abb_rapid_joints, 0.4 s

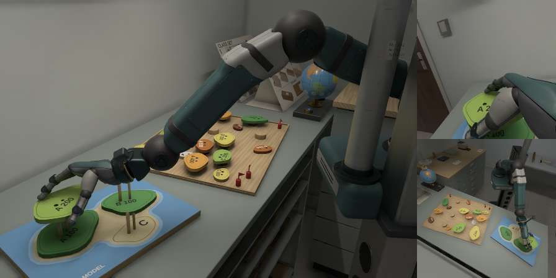R joints -99 59 79 -25 60, -98 772 110, -61 53 -59, 58 81 12, 91, tips 15 -8 124, 21 90 126, 4 106 125. Torso joints 598. Base. Camera -704 450 541, 91 3 -40, 4 -100 3
MoveAbsJ [-98.9,58.7,79.4,-24.8,60.5], vmax, fine, tool0;
g_MoveTo 91.1;
Set_thumb [15.0,-8.1,124.0];
Set_index [20.8,90.5,126.3];
Set_middle [3.6,105.6,125.1];
Set_torso [598.4];
Set_base [0.0,0.0,0.0];

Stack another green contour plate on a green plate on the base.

MoveAbsJ [-98.9,61.2,78.2,-26.1,60.4], vmax, fine, tool0;
g_MoveTo 76.0;
Set_thumb [15.2,1.3,126.1];
Set_index [20.6,89.7,126.4];
Set_middle [4.5,94.7,126.5];
